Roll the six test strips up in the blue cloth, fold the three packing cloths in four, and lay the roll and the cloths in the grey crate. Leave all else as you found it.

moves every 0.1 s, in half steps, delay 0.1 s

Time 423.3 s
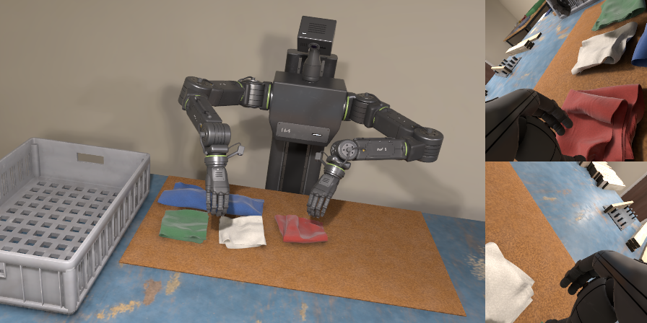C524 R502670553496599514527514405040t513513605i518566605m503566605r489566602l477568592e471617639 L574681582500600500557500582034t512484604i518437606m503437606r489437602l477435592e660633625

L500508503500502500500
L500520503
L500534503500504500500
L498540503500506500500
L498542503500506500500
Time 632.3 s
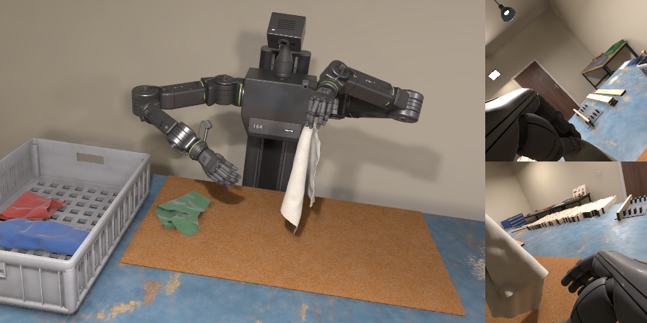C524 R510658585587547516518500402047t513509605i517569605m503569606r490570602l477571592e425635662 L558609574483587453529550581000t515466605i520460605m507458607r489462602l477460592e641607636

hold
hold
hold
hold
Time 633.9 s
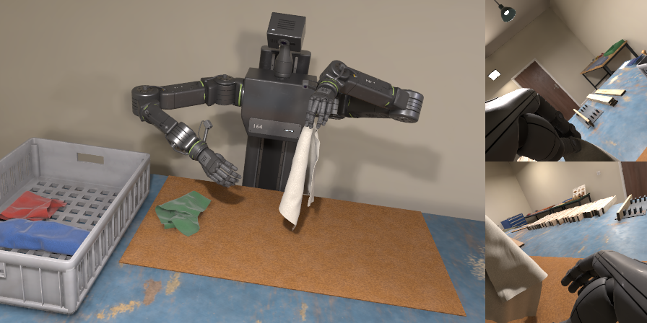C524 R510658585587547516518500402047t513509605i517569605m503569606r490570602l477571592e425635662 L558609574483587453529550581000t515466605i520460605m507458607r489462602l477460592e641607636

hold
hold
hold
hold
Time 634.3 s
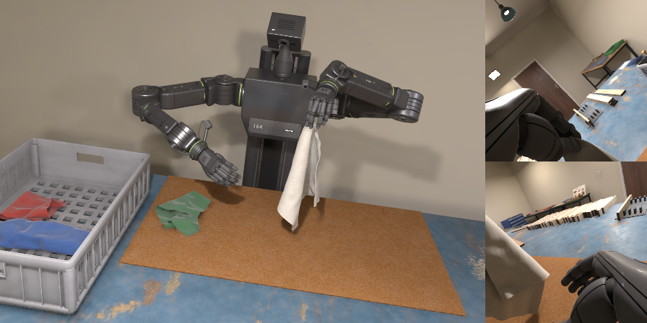C524 R510658585587547516518500402047t513509605i517569605m503569606r490570602l477571592e425635662 L558609574483587453529550581000t515466605i520460605m507458607r489462602l477460592e641607636

hold
hold
hold
hold
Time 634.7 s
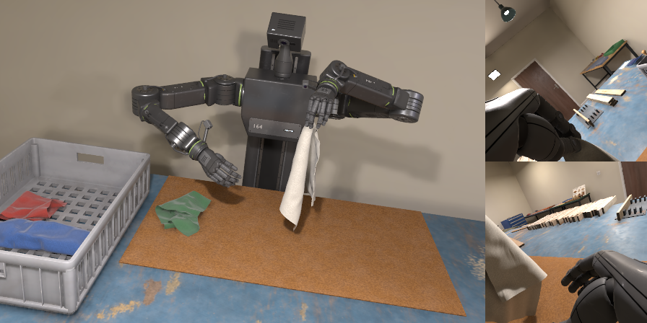C524 R510658585587547516518500402047t513509605i517569605m503569606r490570602l477571592e425635662 L558609574483587453529550581000t515466605i520460605m507458607r489462602l477460592e641607636

hold
hold
hold
hold
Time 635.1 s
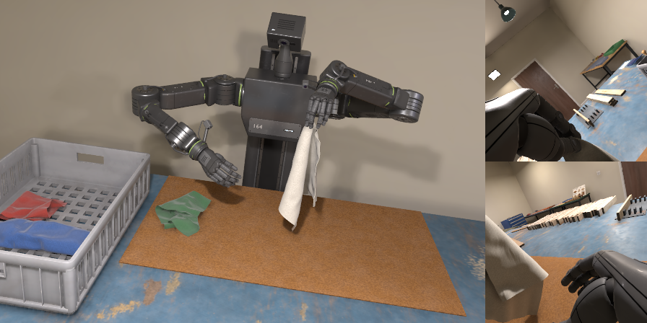C524 R510658585587547516518500402047t513509605i517569605m503569606r490570602l477571592e425635662 L558609574483587453529550581000t515466605i520460605m507458607r489462602l477460592e641607636

hold
hold
hold
hold
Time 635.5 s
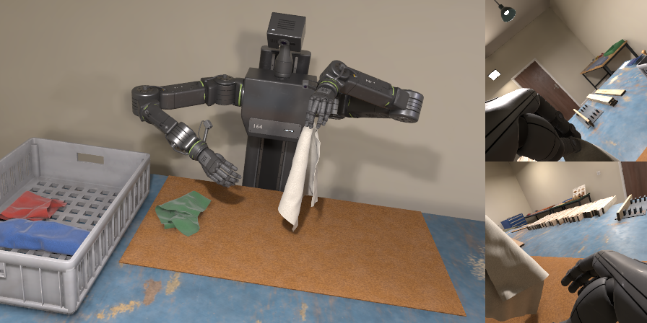C524 R510658585587547516518500402047t513509605i517569605m503569606r490570602l477571592e425635662 L558609574483587453529550581000t515466605i520460605m507458607r489462602l477460592e641607636

hold
hold
hold
hold
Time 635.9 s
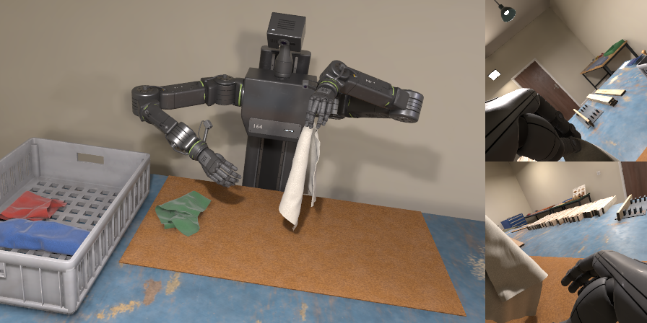C524 R510658585587547516518500402047t513509605i517569605m503569606r490570602l477571592e425635662 L558609574483587453529550581000t515466605i520460605m507458607r489462602l477460592e641607636

hold
hold
hold
hold
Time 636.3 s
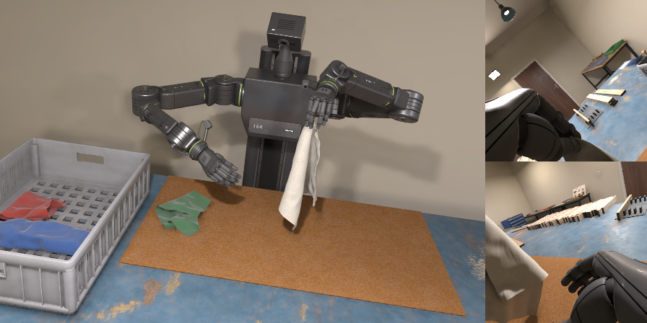C524 R510658585587547516518500402047t513509605i517569605m503569606r490570602l477571592e425635662 L558609574483587453529550581000t515466605i520460605m507458607r489462602l477460592e641607636

hold
hold
hold
hold
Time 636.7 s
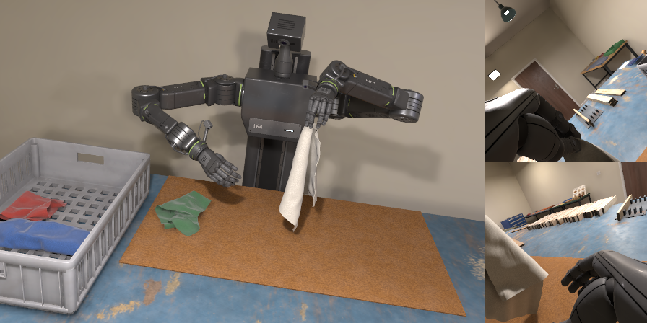C524 R510658585587547516518500402047t513509605i517569605m503569606r490570602l477571592e425635662 L558609574483587453529550581000t515466605i520460605m507458607r489462602l477460592e641607636

hold
hold
hold
hold
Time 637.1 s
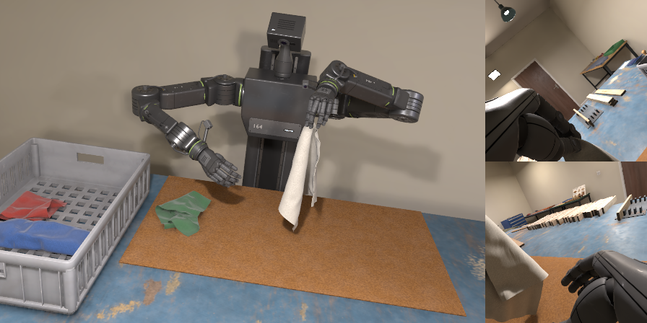C524 R510658585587547516518500402047t513509605i517569605m503569606r490570602l477571592e425635662 L558609574483587453529550581000t515466605i520460605m507458607r489462602l477460592e641607636

hold
L502498501502494501500
L503498500502488504500
L504498498503480507500e488480499
L502500497501476508500e486468502
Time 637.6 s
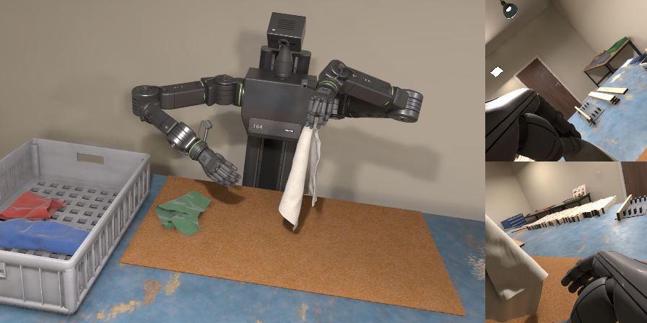C524 R511658585587547516518500402047t513509605i517569605m503569606r490570602l477571592e425635662 L558609574484587453525550583000t515466605i520460605m507458607r489462602l477460592e641607636

L502500497501474508500e484460506
L504500498503472510500e481460506
L505498496504472508500e479460505
L505498496504472508500e477460505
